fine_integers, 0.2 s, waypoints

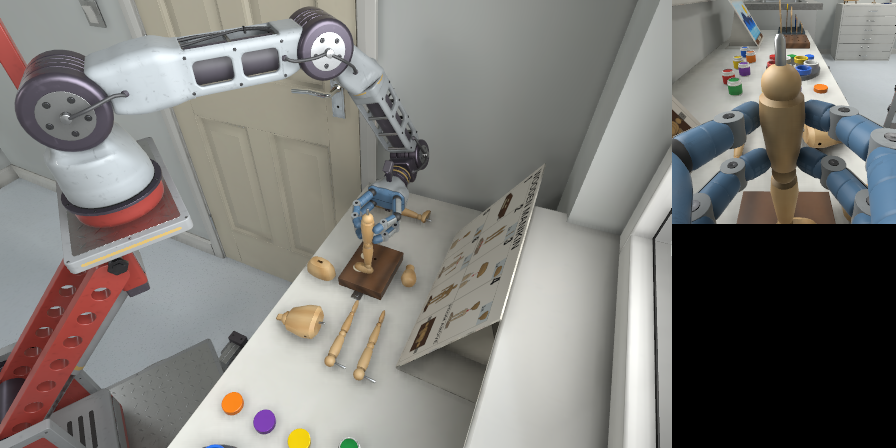R 607 -202 156, -83 -53 -17, -54 84 2, 23, tips 18 -20 147, 18 19 147, -18 15 146, -18 -17 146. Base. Camera 255 -751 774, 33 66 -67, 86 -50 -7
60701,-20200,15584,5070,-16808,3976,2318,1845,-2020,14652,1842,1898,14668,-1842,1546,14643,-1842,-1711,14593,0,0,0

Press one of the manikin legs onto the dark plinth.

60702,-20204,15554,5076,-16816,3980,844,1847,-220,13952,1842,-454,13679,-1842,-755,13543,-1842,488,13594,-9,-5,1
